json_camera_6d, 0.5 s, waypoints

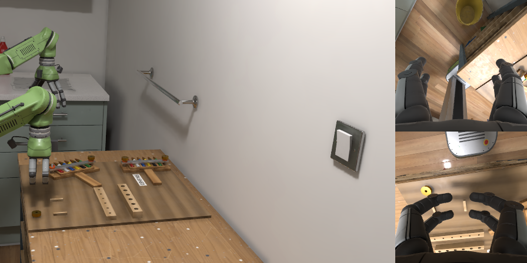R -483 154 1566, -9 95 29, -25 -30 92, 28, tips 18 -22 131, 18 22 131, -18 22 131, -18 -22 130. L -613 -122 2079, -9 96 27, 90 20 -40, 126, tips 18 74 147, 18 -74 147, -18 -74 147, -18 74 147. Base. Camera 701, 9 -96 -27
{"right": {"position": [-0.483, 0.154, 1.566], "rotation": [-0.963, -0.014, -0.267, -0.251, -0.303, 0.919], "gripper": 0.028, "thumb": [0.018, -0.022, 0.131], "index": [0.018, 0.022, 0.131], "middle": [-0.018, 0.022, 0.131], "ring": [-0.018, -0.022, 0.130]}, "left": {"position": [-0.613, -0.122, 2.079], "rotation": [0.435, -0.206, 0.877, 0.896, 0.201, -0.397], "gripper": 0.126, "thumb": [0.018, 0.074, 0.147], "index": [0.018, -0.074, 0.147], "middle": [-0.018, -0.074, 0.147], "ring": [-0.018, 0.074, 0.147]}, "base": [0.000, 0.000, 0.000]}

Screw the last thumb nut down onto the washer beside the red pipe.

{"right": {"position": [-0.491, 0.163, 1.540], "rotation": [-0.930, 0.013, -0.367, -0.355, -0.296, 0.887], "gripper": 0.028, "thumb": [0.018, -0.022, 0.131], "index": [0.018, 0.022, 0.131], "middle": [-0.018, 0.022, 0.131], "ring": [-0.018, -0.022, 0.130]}, "left": {"position": [-0.613, -0.122, 2.079], "rotation": [0.435, -0.207, 0.876, 0.895, 0.201, -0.397], "gripper": 0.126, "thumb": [0.018, 0.074, 0.147], "index": [0.018, -0.074, 0.147], "middle": [-0.018, -0.074, 0.147], "ring": [-0.018, 0.074, 0.147]}, "base": [0.000, 0.000, 0.000]}
